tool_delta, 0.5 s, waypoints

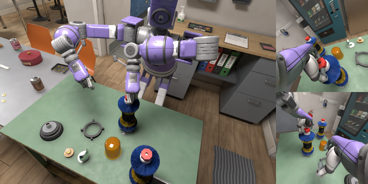R -188 518 565, 36 92 15, 38 0 -93, 30, tips 16 16 107, 16 78 108, 6 44 75, -10 40 66. L -1 531 488, 0 100 0, -7 0 100, 19, tips 17 -23 106, 17 -70 108, 6 -44 67, -10 -41 59. Base. Camera 776, 5 70 71, 100 -8 0

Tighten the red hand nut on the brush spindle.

R499500499500500500501t500501499i500500500m500500500r500500500 L502500500500500622485t501488496i502512495m500499495r500499498
